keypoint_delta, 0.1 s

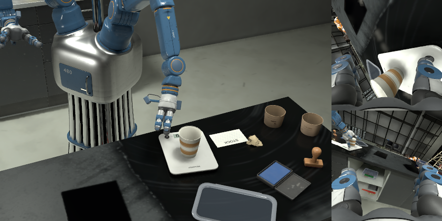R -543 821 1601, 47 7 -88, -84 -27 -47, 115, tips 0 -72 116, 15 70 117, -15 70 117. L 26 960 1258, -12 74 -67, 12 68 73, 115, tips 0 72 116, 15 -71 117, -15 -71 117. Camera 2059, 2 58 82, 100 -3 0

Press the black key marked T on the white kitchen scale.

R500500500 L500505500
